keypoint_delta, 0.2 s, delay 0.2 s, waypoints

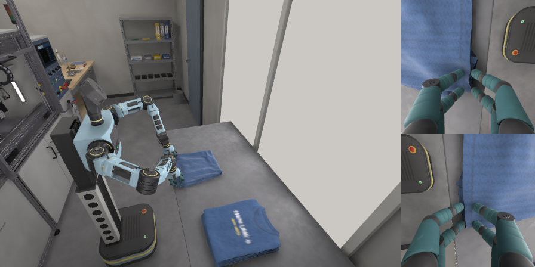R -150 970 845, 20 98 6, 94 -21 27, 13, tips 19 -15 131, 19 14 131, -19 15 131, -19 -14 131. L -220 970 1090, 20 98 6, -94 21 -27, 10, tips 19 13 131, 19 -14 131, -19 -15 131, -19 14 131. Base. Camera 1810, 0 56 83, 100 -1 0

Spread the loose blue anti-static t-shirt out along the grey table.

R502502500513496504488502497t500506500i500492500m500493500r500508500 L502501500509499503490503497t500492500i500508500m500508500r500492500 B499500500
